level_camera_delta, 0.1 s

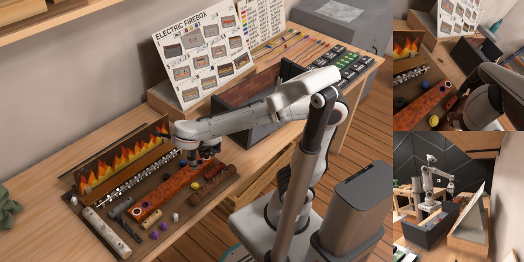R 6 1044 963, 1 100 1, 42 -1 91, 24, tips 21 34 177, 21 98 178, 9 62 105, -14 57 94, -30 55 84. Base. Camera 1199, 0 68 73, 100 0 0

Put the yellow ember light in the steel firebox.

R487545484498500501501t500500500i500500500m500500500r500500500l500500500
